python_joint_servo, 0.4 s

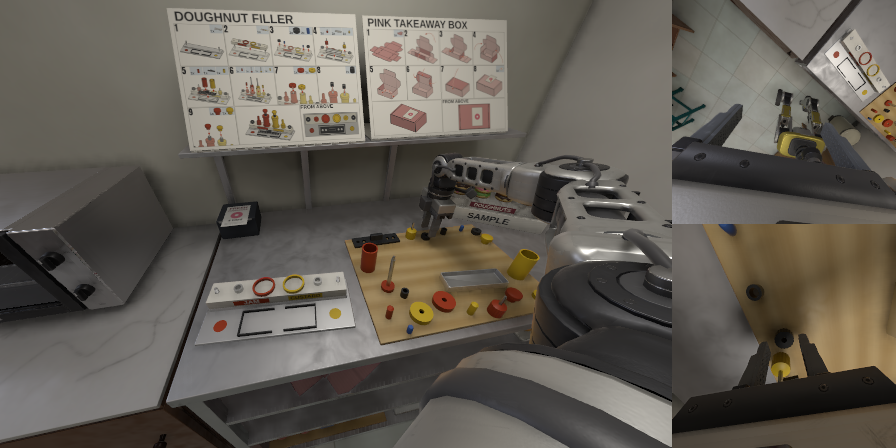R joints 71 78 -84 57 -86 77 -81, 380 -633 53, 0 0 -100, -86 51 0, 41. L joints 160 39 -119 93 -38 107 -131, 330 200 468, 0 0 -100, 0 -100 0, 110. Torso joints 436. Base. Head -38 36. Camera 109 -53 485, 64 -49 -59, -61 -79 0
right.servo_j([1.241, 1.363, -1.474, 0.989, -1.503, 1.344, -1.414])
right.gripper.move(0.041)
left.servo_j([2.794, 0.673, -2.085, 1.627, -0.660, 1.876, -2.293])
left.gripper.move(0.110)
torso.move(0.436)
base.move(0.000, 0.000, 0.000)
head.move(-0.655, 0.629)

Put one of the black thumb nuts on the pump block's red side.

right.servo_j([1.195, 1.339, -1.483, 0.961, -1.480, 1.293, -1.424])
head.move(-0.654, 0.628)
